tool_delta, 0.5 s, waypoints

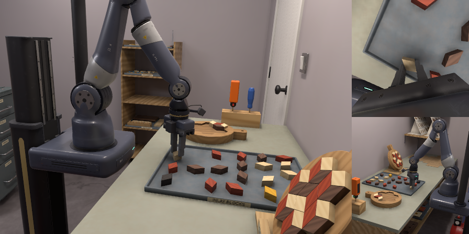R 19 368 887, 0 100 0, 64 0 -77, 28. Base. Camera 404, 1 27 96, 100 -4 0

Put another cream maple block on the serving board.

R547491444500501495473 B500500500
